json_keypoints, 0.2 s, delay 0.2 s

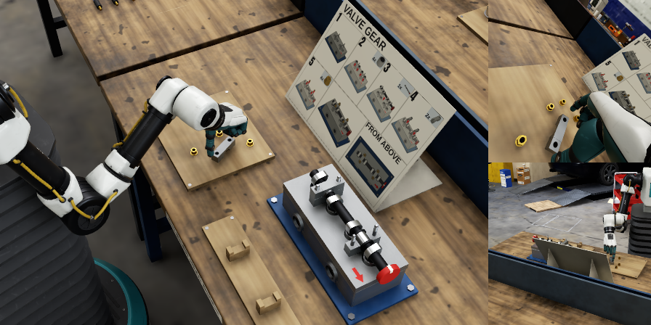R 489 -243 48, 0 0 -100, 97 25 0, 57, tips 16 -2 125, 15 96 125, 6 44 74, -10 40 66, -21 39 60. Base. Camera -161 -1059 1197, 43 48 -76, 75 -66 0
{"arm": {"points": [488.8, -243.0, 168.1, 452.2, -253.0, 48.0, 526.5, -234.0, 48.2], "thumb": [15.6, -1.8, 124.6], "index": [15.3, 96.0, 125.4], "middle": [6.0, 43.8, 74.0], "ring": [-9.7, 40.5, 66.1], "little": [-21.1, 38.7, 59.9]}, "base": [0.0, 0.0, 0.000]}

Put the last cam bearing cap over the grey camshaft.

{"arm": {"points": [488.4, -243.9, 162.7, 451.7, -253.6, 42.6, 526.2, -234.7, 42.9], "thumb": [15.7, -1.9, 124.6], "index": [15.4, 96.6, 125.4], "middle": [6.0, 43.8, 74.1], "ring": [-9.7, 40.5, 65.9], "little": [-20.8, 38.6, 60.0]}, "base": [-0.1, -0.1, 0.000]}
